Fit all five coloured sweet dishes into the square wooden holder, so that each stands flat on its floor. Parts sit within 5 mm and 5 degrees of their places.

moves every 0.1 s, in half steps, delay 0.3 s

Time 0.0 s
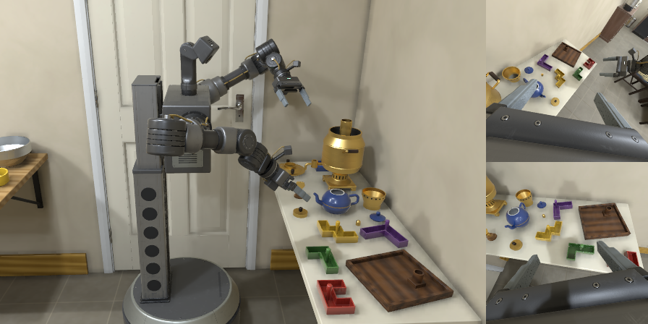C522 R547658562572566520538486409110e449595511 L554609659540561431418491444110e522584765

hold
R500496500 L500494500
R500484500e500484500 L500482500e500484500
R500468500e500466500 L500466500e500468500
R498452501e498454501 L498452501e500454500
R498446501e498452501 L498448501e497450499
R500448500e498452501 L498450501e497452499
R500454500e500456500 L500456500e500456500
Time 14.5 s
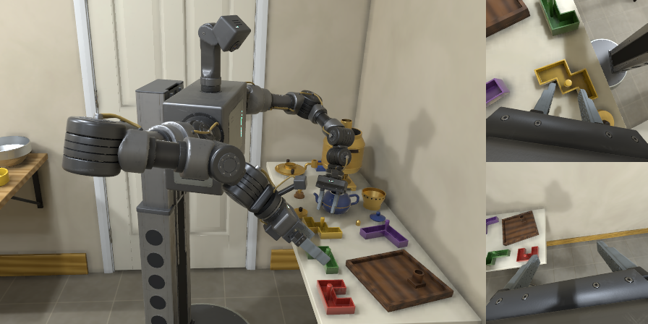C522 R542633445575566499510486401110e433570424 L581700610477587456411500546044e567616689

L498506496500500500494
L495518491
L491530487
L489534483
L491532482
L493528486502498499500
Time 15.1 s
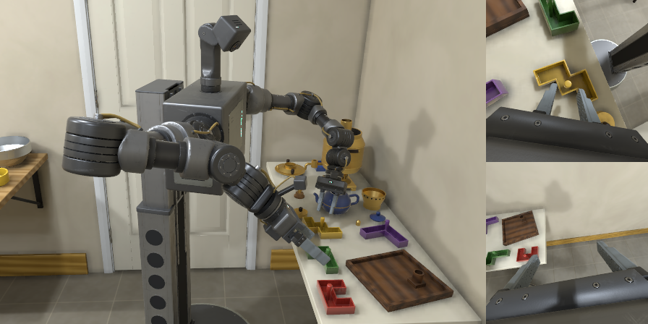C522 R541633445575566499510486401110e433570424 L580702609477587456411500546038e567617689

L495518491
L498508496
hold
L500500500
L500500500500500500462
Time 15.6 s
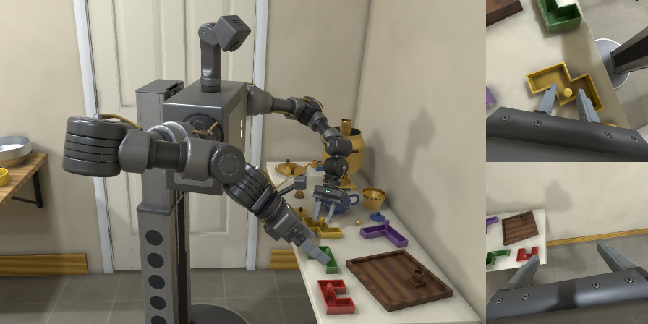C522 R542633445575566499510486401110e433570424 L578709605477587456411500546038e568622685

hold
hold
hold
hold
hold
hold
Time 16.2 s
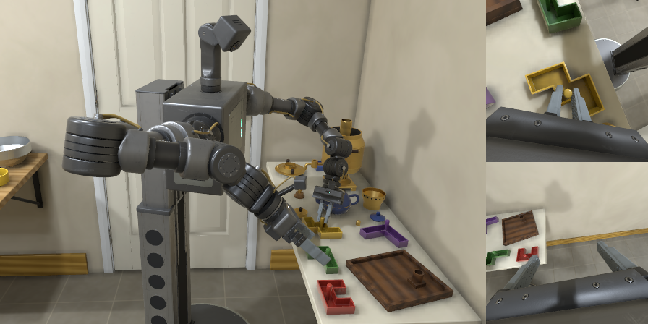C522 R542633445575566499510486401110e433570424 L578709605477587456411500546015e568622685

hold
L500478500
L500452500
L500430500
L501418497500498500500
L512412483500486500500
L525416465498474501500e510458497
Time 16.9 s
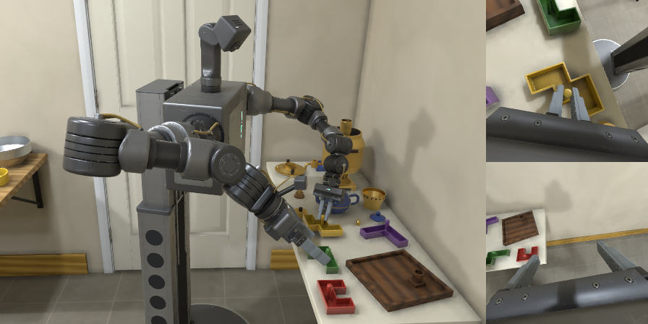C522 R542633445575567499510486401110e433570424 L578705605477587456411500546015e568620686

L541444439498466501500
L554472421500464500500
L558490415500460500500
L557496417500460500500
L551500425499460498500
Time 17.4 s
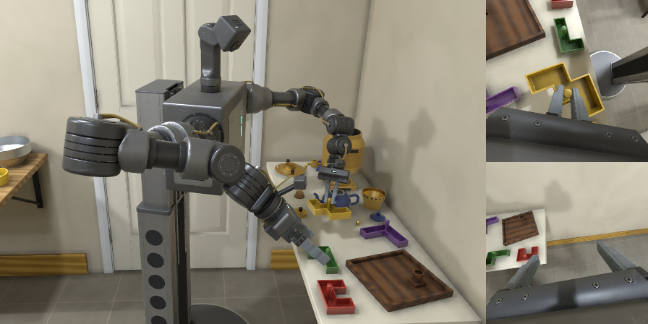C522 R541633445575566499510486401110e433570424 L583685598485587453405500531015e570610686

L550500430499460498500
L547498433499460498500
L545498434500460500500
L543500438500460500500
L542500441499460498500
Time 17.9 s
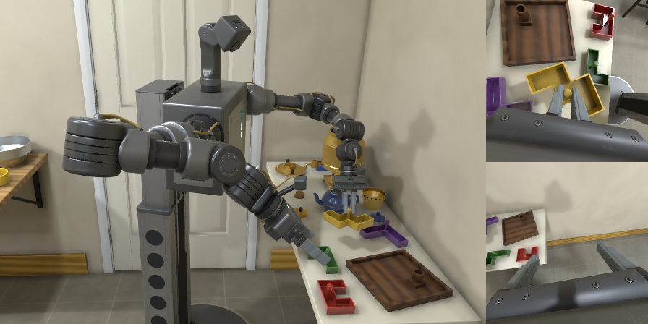C522 R542633445575567499510486401110e433570424 L596684577502587451400500496015e578613669

L542498445499460498500
L538498447500460500500
L536498448500460500500
L536498448499460498500
L535498451499460498500
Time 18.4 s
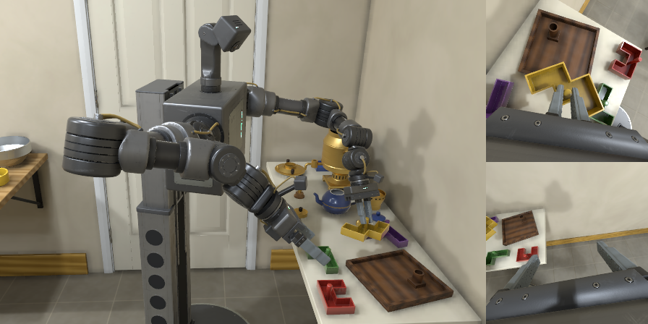C522 R542633444575567499510486401110e433570424 L606684562518587454407500464015e583615652

L535500453500460500500
L533500454500462500500
L531502455500462500500
L530506458499460498500
L528510459499460498500
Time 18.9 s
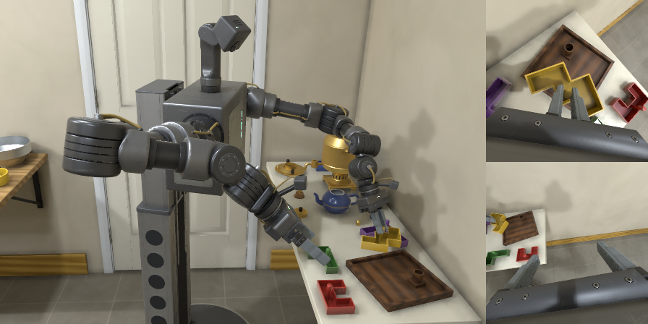C522 R542633445575567499510486401110e433570424 L617684547534587464428500430015e584615632

L527516461502460499500
L525520465502462499500
L519520472500468500500
L514516479499476498500
L509508491499486498500
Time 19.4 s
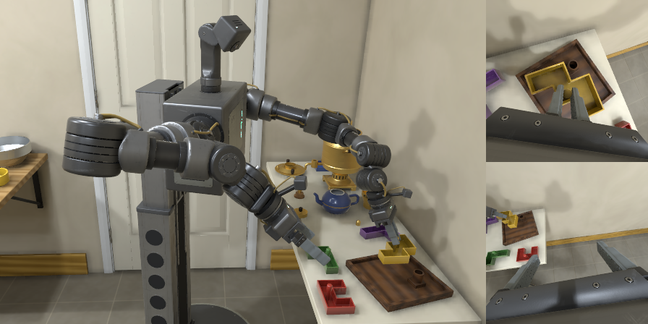C522 R542633445575567499510486401110e433570424 L625687536544587479457500410015e580616609

L502502499
hold
hold
hold
hold
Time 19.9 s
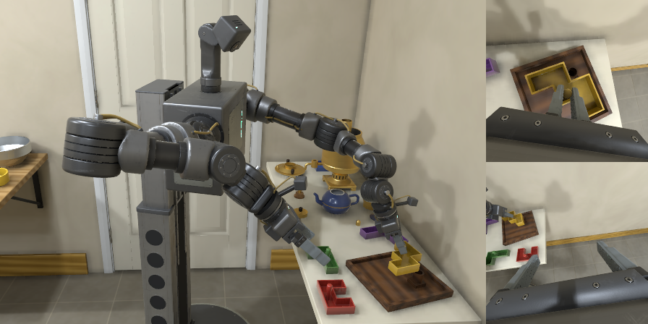C522 R542633444575566499510486401110e433570424 L628690531548587487475500403015e575618597

L502520499
L502544499
L500556500498498501500
L500554500
L500544500500500500500
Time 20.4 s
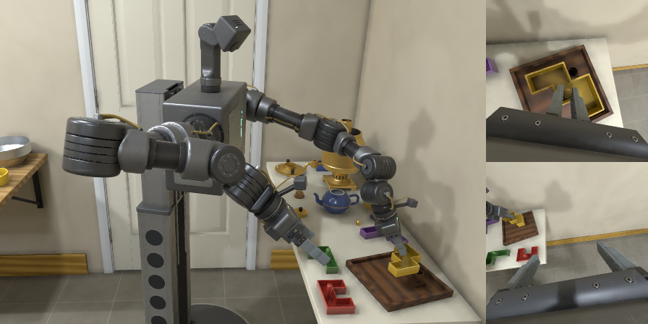C522 R542633445575566499510486401110e433570424 L628693531548587487475500403015e575618597

L498534501
L498524501
L500516500
L500508500
hold
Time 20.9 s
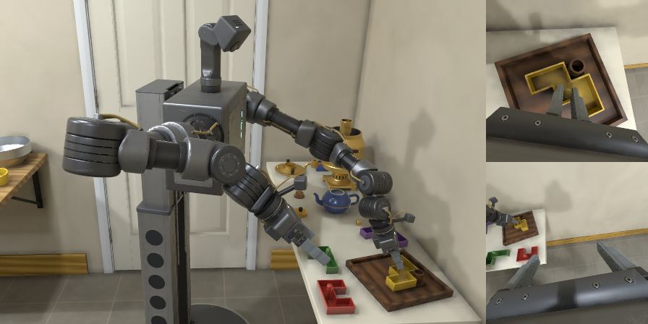C522 R542633444575566499510486401110e433570424 L628705531547587487475500403015e572626595

hold
hold
L501502502500500500513
hold
hold
hold
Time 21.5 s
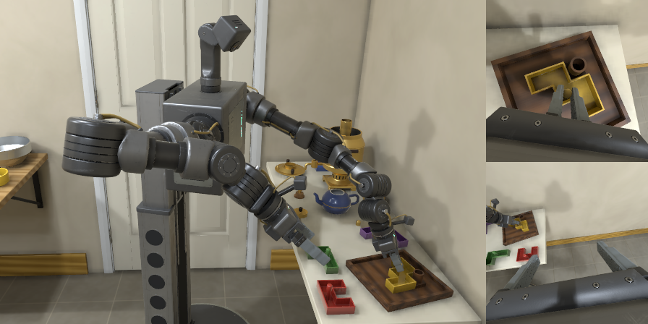C522 R541633445575566499510486401110e433570424 L628707531548587487475500403015e571627594

hold
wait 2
L500478500
L499454503500502500516
L502432517500510500500
L505428536500518500500
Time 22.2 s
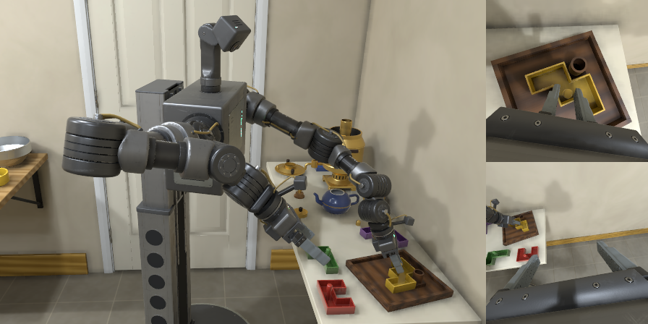C522 R542633445575566499510486401110e433570424 L628707531548587487475500403028e571627594

L510450569500524500500
L511478597500528500500
L514496612500528500500
L512500613498530501500
L511502611497530499500
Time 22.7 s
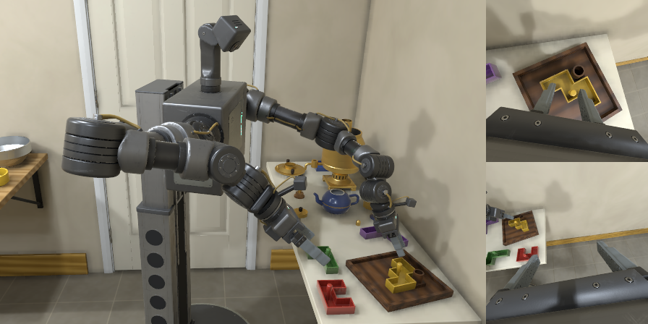C522 R541633444575566499510487401110e433570424 L629693538547587482464500407044e579619608

L512500613499530498500
L513500610500528500500e488486618
L514500612500528500500e481486613
L514500612497528499500e478484603
L512504613497530499500e473488597
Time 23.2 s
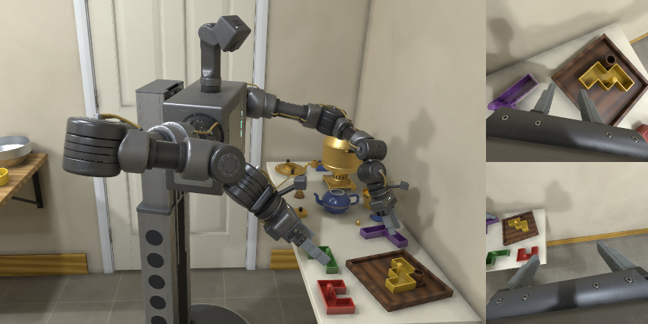C522 R542633445575566499510487401110e433570424 L633692567541586470441500419044e583618644

L512512608499528498500
L511526602500524500500
L509538576500514500500
L507542548500506500500
L501530524
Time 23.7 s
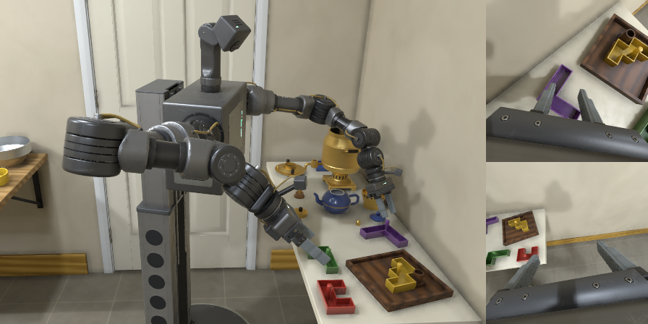C522 R542633445575566499510486401110e433570424 L637693596533585460423500437044e578615670

hold
L500500500
hold
hold
hold
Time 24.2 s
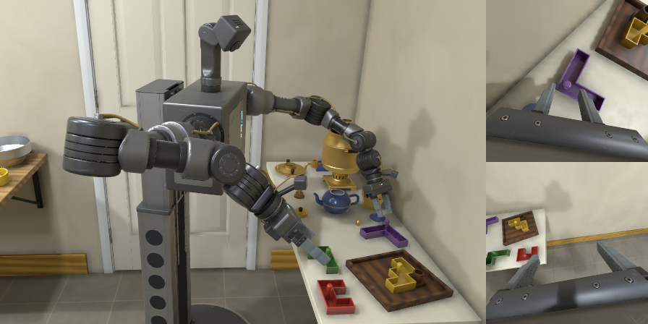C522 R542633445575567499510486401110e433570424 L639701607530585457419500442044e575618676

L505516493500500500494
L512534483
L514544479
L513538482
L507522492499498498500
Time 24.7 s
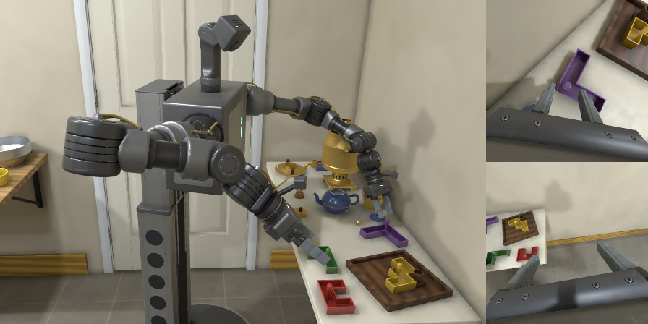C522 R541633445575566499510486401110e433570424 L639703606530585457419500442044e575618675

hold
hold
L500498500500500500462
hold
hold
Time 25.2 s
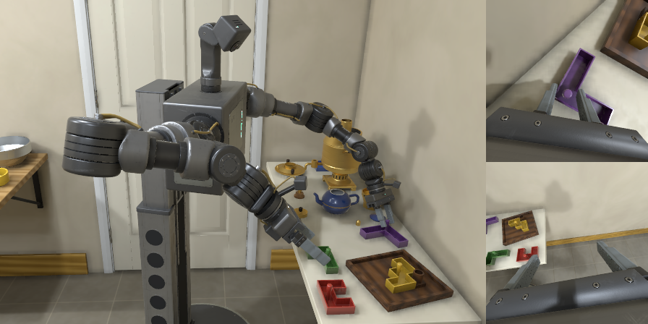C522 R542633445575566499510486401110e433570424 L641709603531585457419500441038e576624669

hold
hold
hold
hold
hold
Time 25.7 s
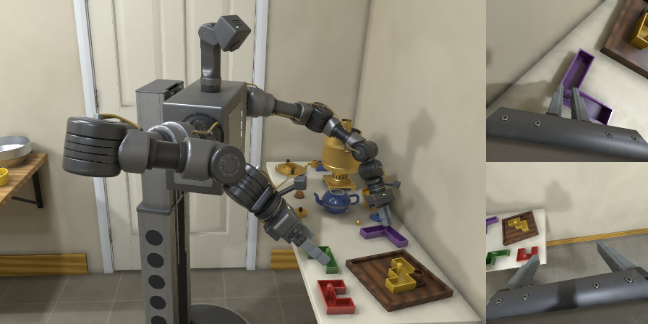C522 R542633445575566499510486401110e433570424 L641709603531585457419500441015e576623669

L500478500
L500452500
L500428500
L498416496
L501410479
L501416457
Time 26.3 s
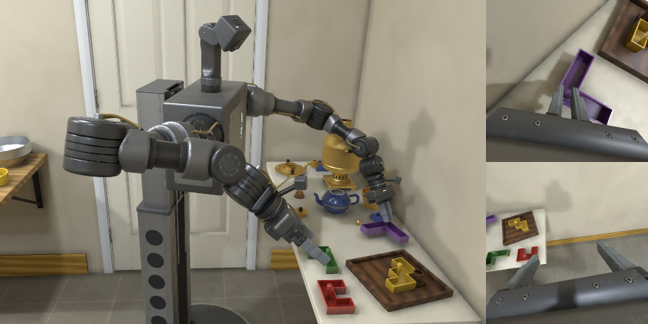C522 R542633445575567499510486401110e433570424 L641705603531585458419500441015e576621670

L499444424
L500470399
L502490385
L502498385
L500510386
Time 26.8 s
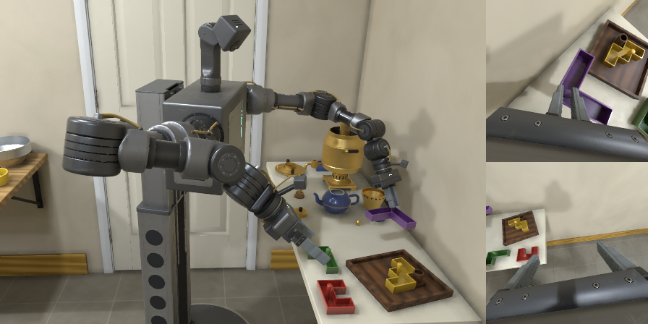C522 R541633445575566499510486401110e433570424 L641685592531585458419500441015e579610668

L497518389
L499526411
L500528437
L500520469
hold
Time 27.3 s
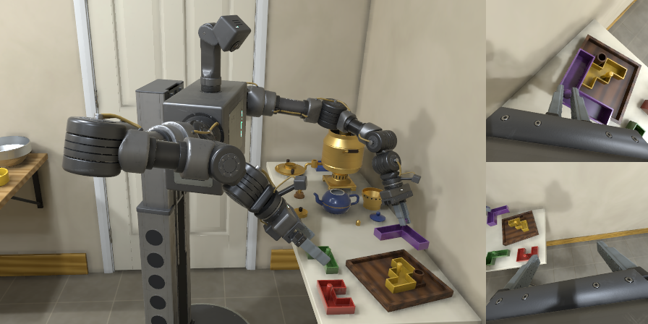C522 R542633445575567499510486401110e433570424 L641687563531585458419500441015e584612643

hold
hold
hold
hold
L501520502
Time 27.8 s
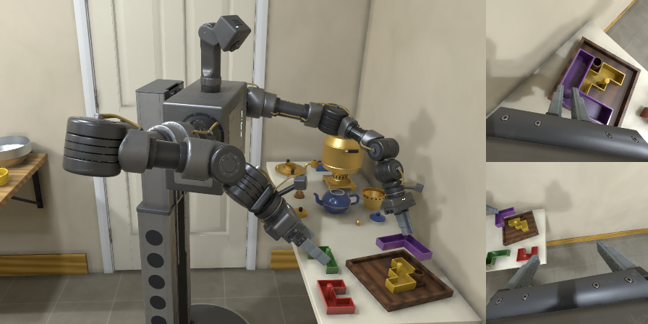C522 R542633445575566499510486401110e433570424 L641691557531585458419500441015e584615634

L503542505498500501500
L500556504
L501552502
L498544501
L497534499
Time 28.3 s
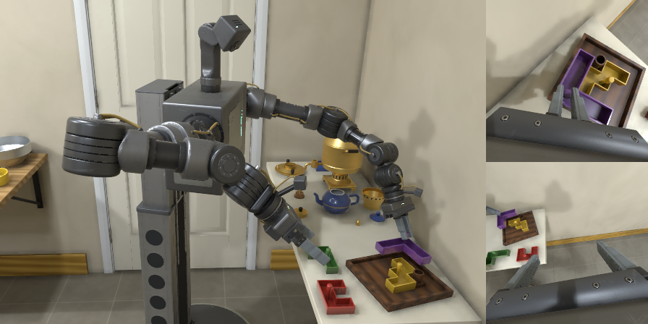C522 R542633445575566499510486401110e433570424 L641696557530585457419500441015e583618634

L497524499
L500518500
hold
L498502501
hold
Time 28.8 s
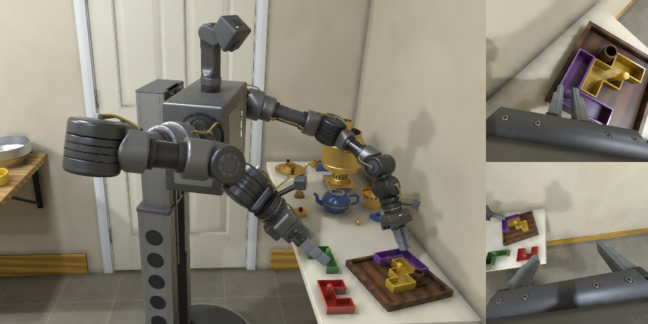C522 R542633445575566499510486401110e433570424 L641706557530585457419500441015e582624631

hold
hold
L500500500500500500513
hold
hold
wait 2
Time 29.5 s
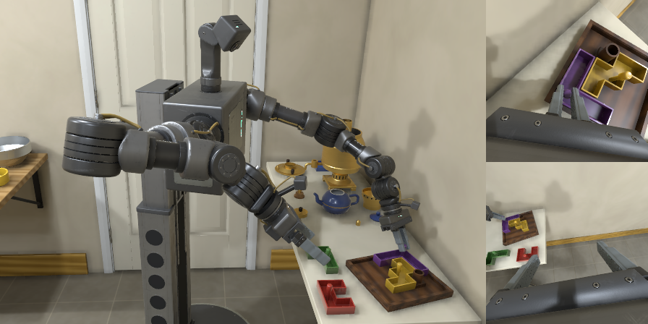C522 R542633445575566499510486401110e433570424 L641707557531585457419500441020e582625631

hold
R518518513502498504460 L498478501
R539538527501494506460 L499456503
R549550535502492508460 L500446509500498500500
R549554538503494510460 L496446513501494502500
R545554540503494510467 L490446525501492502500
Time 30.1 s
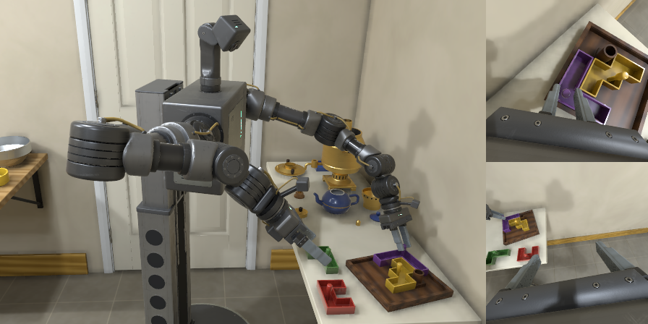C522 R544636446574568500512487402099e435571423 L641704557531585457419500441028e582624631

R545560544501494511500e624692488 L481456550500488500500
R549566552501492511500e625658508 L472468577500486500500
R553570565499490512500e621600517 L467476593501486502500
R546578573500490513500e607560522 L464480601501484502500e480480598
R536578576500490513500e595540524 L461484605501484502500e476482598
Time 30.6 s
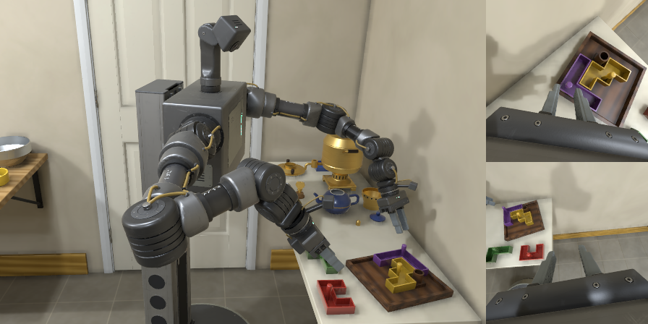C522 R555649455568573506518491402044e461605414 L639692563533585459423500437028e584617642

R525580575500490513500e584528524 L460482603501484502500e468482597
R510580578500490513500e576520526 L460480601501484502500
R497578582500492513500e572516526 L461482600501484502500
R483576585500492513500e567524531 L462482602501484502500
R476572584500490513500e563528535 L462482602501484502500
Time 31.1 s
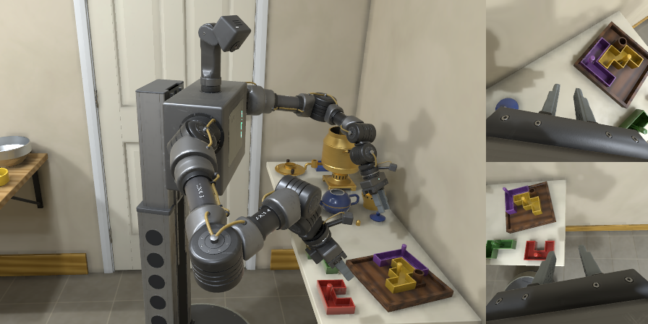C522 R567671475557581513529494404044e488623419 L629686591539586466434500425028e579612668

R476576584502490513500e558538543 L460482603501484502500
R484578578502492513500 L462482598501484502500
R491572563500494509500 L467484584501486502500
R504556543 L476488564501490502500
R505534522 L487494536
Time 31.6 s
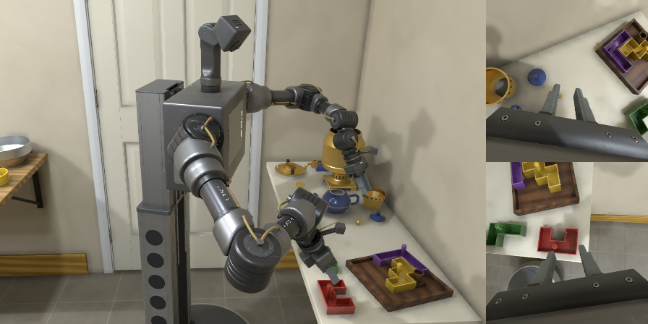C522 R563691497546587517537499407044e505630427 L619681618543586472445500416028e567608691

R501512506 L495498512
hold
hold
hold
hold
